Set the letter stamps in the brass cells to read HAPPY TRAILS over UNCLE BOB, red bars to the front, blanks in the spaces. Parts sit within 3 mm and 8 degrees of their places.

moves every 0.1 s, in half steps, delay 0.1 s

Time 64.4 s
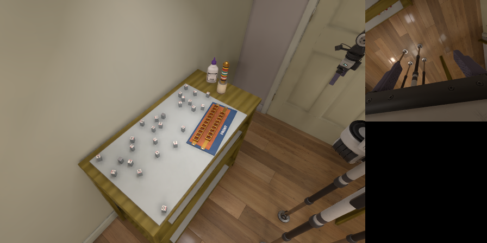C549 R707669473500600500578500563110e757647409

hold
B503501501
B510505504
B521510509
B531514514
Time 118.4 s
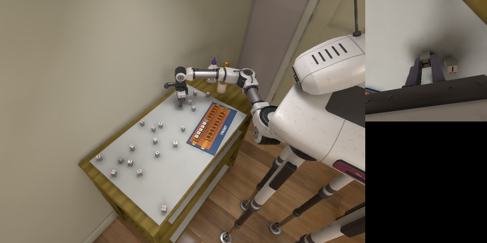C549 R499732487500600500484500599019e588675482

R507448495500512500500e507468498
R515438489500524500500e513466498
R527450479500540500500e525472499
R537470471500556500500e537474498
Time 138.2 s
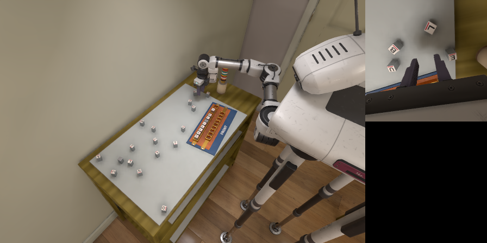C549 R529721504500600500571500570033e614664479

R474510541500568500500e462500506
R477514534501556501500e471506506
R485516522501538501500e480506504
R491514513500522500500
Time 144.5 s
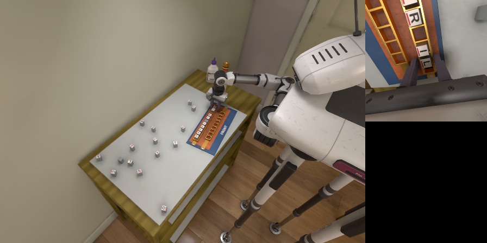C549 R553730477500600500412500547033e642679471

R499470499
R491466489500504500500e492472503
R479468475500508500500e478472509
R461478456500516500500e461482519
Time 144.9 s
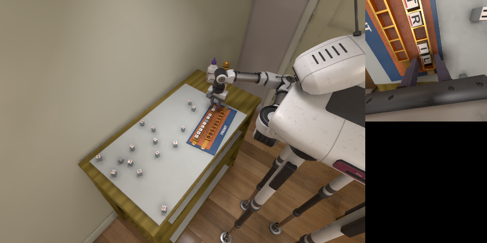C549 R552725476500600500412500548033e641676471

R446486440500522500500e445484525
R434492424500528500500e425480529
R427496414499532499500e411474529
R422498410500532500500e399474527
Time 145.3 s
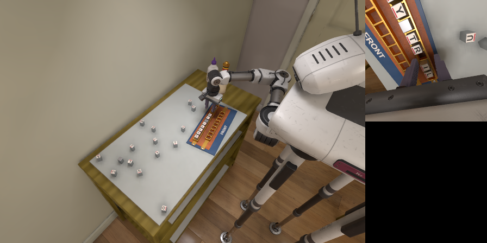C549 R539721461500600501423500564033e624670478

R421500409499532501500e392474520
R421500409499534501500e383476512
R421500409499534501500e380476504
R421500409499534501500e375478494
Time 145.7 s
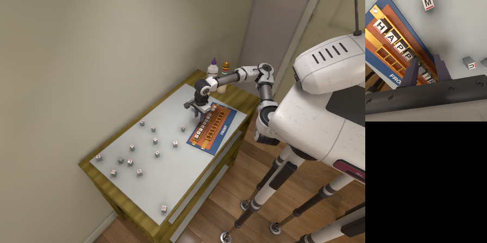C549 R522721442500600500441500581033e599664481

R421500412499534501500e378480486
R422502410500534500500e377482477
R424504411500532500500e381488470
R433510422499528501500e398494466
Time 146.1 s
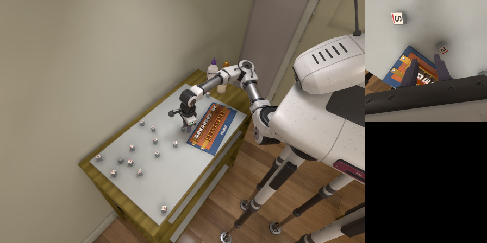C549 R504721422501600501463500593033e571660476

R446516440499524501500e424500471
R463514461499516501500e449502478
R479512475499510501500e470502486
R490508488
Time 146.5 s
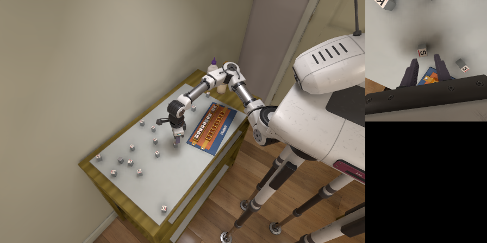C549 R494724411500600500478500597033e559660471

hold
hold
hold
R500510500
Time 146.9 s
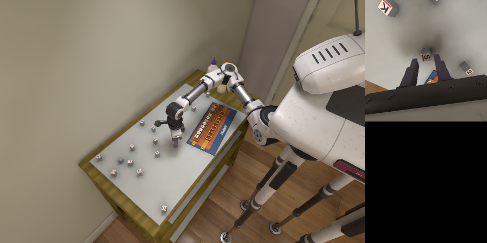C549 R493725410500600500479500598033e558660471

R501520501
R501526501
R500524500
R501520499
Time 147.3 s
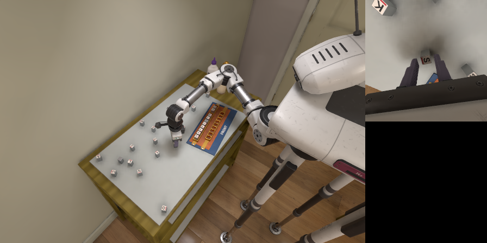C549 R493730410500600500479500598033e558663471

R500514500500500500467
R500508500
hold
hold
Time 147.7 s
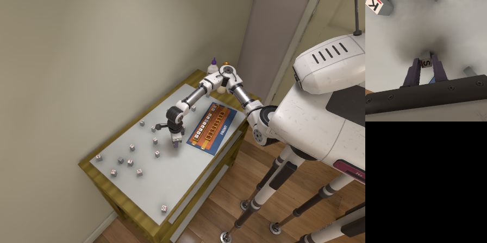C549 R493732410500600500479500598020e558664472

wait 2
R500498500
R500484500
R501466501
R510448512500496500500e520470502
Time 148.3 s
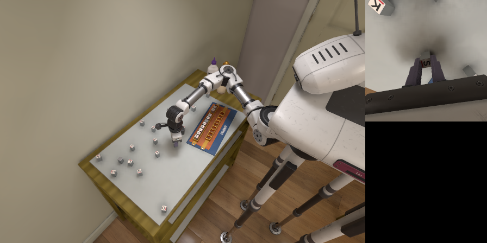C549 R493728410500600499479500598019e558663471

R523440529501492499500
R539450546500486500500
R555470564500478500500
R569486582500472500500e603510532
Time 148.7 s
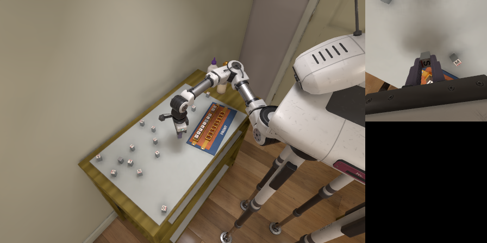C549 R501718419500600500468500595019e571659476

R578492593501468499500e623512531
R582494597501468499500e628518523
R584496598501468499500e629522513
R582498600500466500500e628530503
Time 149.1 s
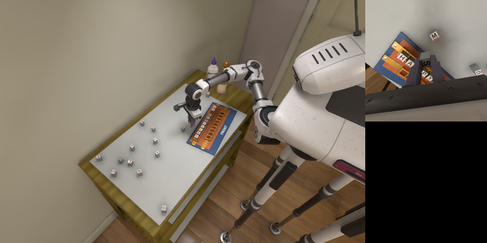C549 R519717440500600500446500584019e599663481

R582500600500466500500e623532493
R581502598501466499500e614528485
R582502600501466499500e608526477
R584502598501466499500e599528471
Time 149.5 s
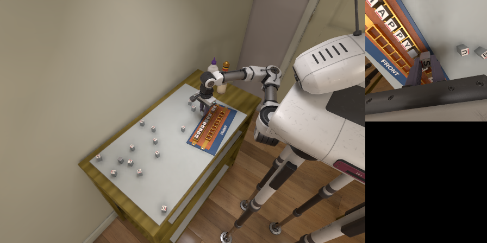C549 R537717461500600500427500568019e625670477

R581504595501468499500e588528469
R569510585501472499500e569522471
R555514567500476500500
R539516546501484499500
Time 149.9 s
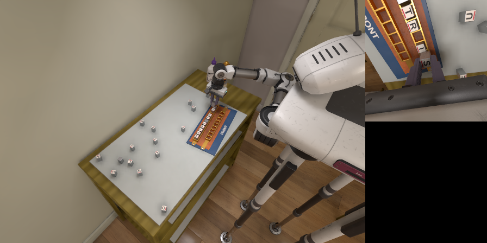C549 R553719479500600499414500551019e641676471

R524514527501490499500
R509508514
hold
hold
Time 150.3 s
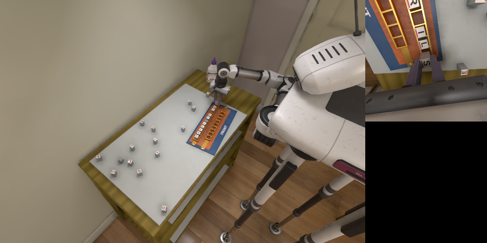C549 R556721483500600500412500547019e643678470

hold
R499510499
R499520499
R499522499500498500500
R500522500
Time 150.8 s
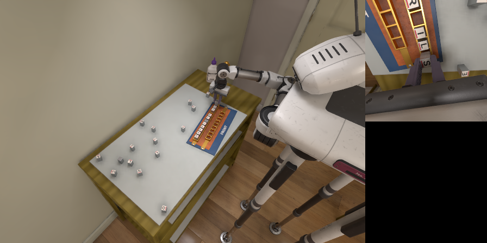C549 R556723483500600500412500547019e643679470

R501520499
R500516500
R500514500e504502498
R500516500e506500500
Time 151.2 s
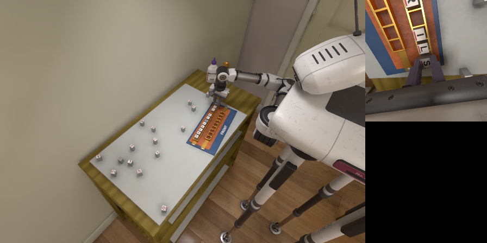C549 R556728483500600500411500547019e643681470

R500512500e501504499
R500508500500500500514
hold
hold
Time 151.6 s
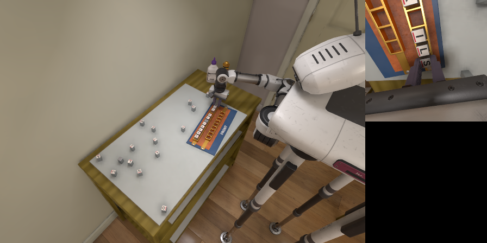C549 R556730483500600500411500547019e644682470

hold
hold
hold
R500498500
R500484500
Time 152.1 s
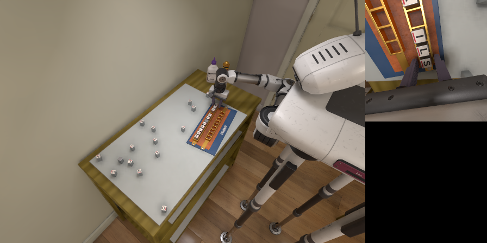C549 R556730483500600500411500546033e644682470

R497470500500502500500
R487466502500512500500
R473468505500524500500
R454478509500540500500e456474522
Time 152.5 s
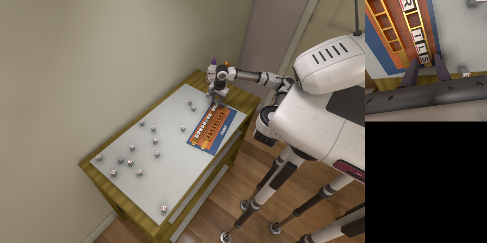C549 R553723483500600500416500554033e641679471

R434486513500556500500e439476528
R417492516500572500500e422480532
R406496520500582500500e412480531
R403500520501588501500e408486527
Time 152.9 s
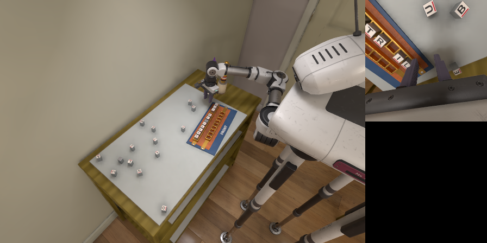C549 R539721486501600500446501584033e629675476

R405504518501586501500e409486520
R416510518501574501500
R433514514501560501500
R454516509500542503500
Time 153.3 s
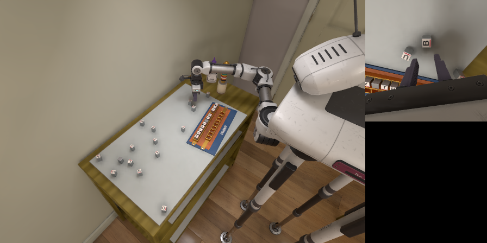C549 R519723490501600500503500600033e610672481

R473516505499526501500
R489508503500512500500
hold
R500500500
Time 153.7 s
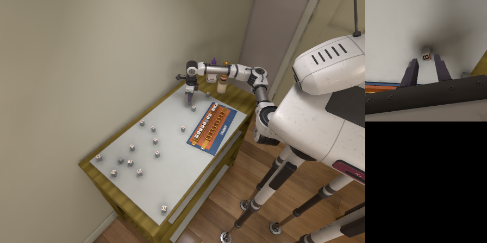C549 R514725491500600500520500598033e603673482

hold
R500502500
R500510500
R501520501
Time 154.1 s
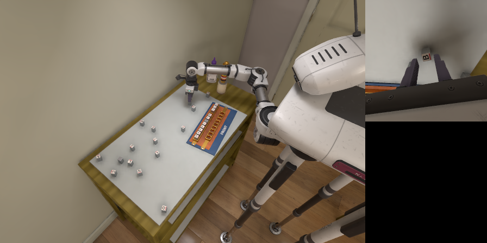C549 R514726491500600500519500598033e603674482

R501524501e504506501
R500524500
R500522500
R500516500500500500467
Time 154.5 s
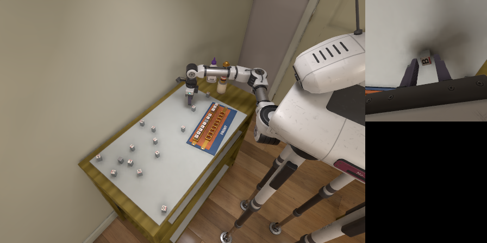C549 R514731491500600500519500598033e603676482

R500506500
hold
hold
hold
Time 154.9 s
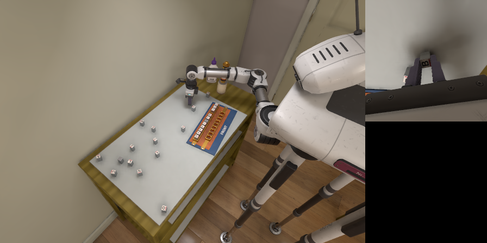C549 R514732491500600500519500598019e603676482

hold
R500498500
R500484500
R501468499500502500500
R508448494500510500500
R519440485500522500500e518464495
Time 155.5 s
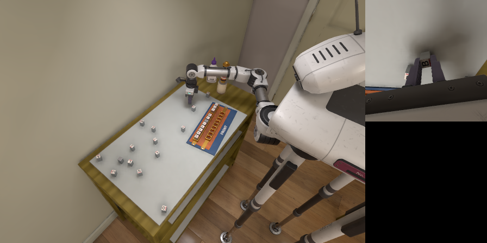C549 R515727491500600500521500598019e604673482

R531450475500540500500e531466493
R544470464500556500500e545478492
R556484454499570501500e559482489
R564492448497578500500e564484486
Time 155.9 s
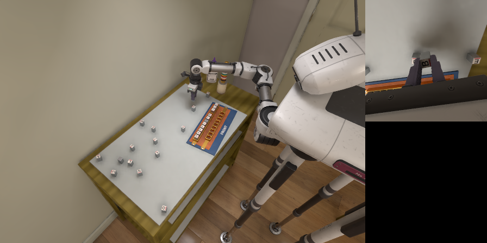C549 R522718485500600501552499585019e614667480

R567494445497582500500e566482481
R567496445499584499500e568480479
R568500443499586499500e567478474
R567500445497586500500e568476470
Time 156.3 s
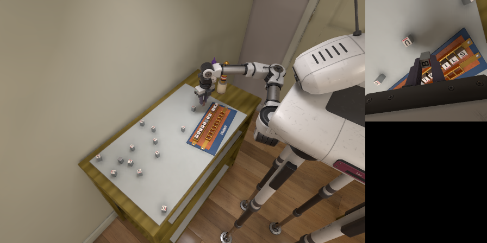C549 R535717474500600501589500546019e624664477

R568502446497584500500e569478466
R566504446499582499500e566474463
R557510452500572500500
R545514463500558500500
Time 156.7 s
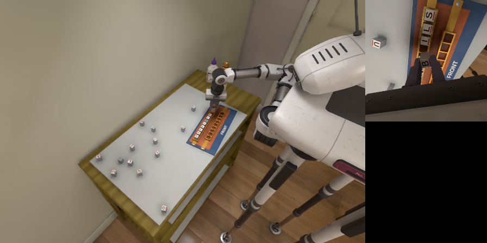C549 R551718461500600500598500478019e642658467

R531516475499540499500
R519514485499524499500
R510508492500512500500
hold
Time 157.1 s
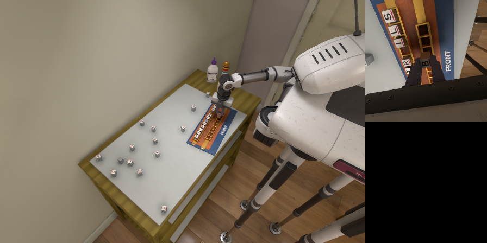C549 R557721456500600500588500453019e646658464

hold
hold
R499510501
R501520501
